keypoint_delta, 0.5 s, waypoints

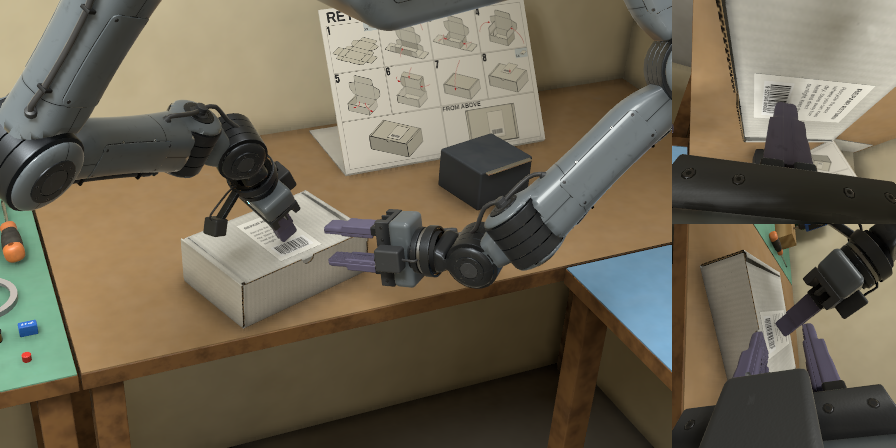R 18 785 1219, -88 21 43, -14 -97 17, 38. L -61 812 1296, 29 87 41, -63 -15 76, 0. Base. Camera 917, 1 53 85, 100 -2 0

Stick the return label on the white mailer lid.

R500500500 L505516494499500500499500500 B500500500
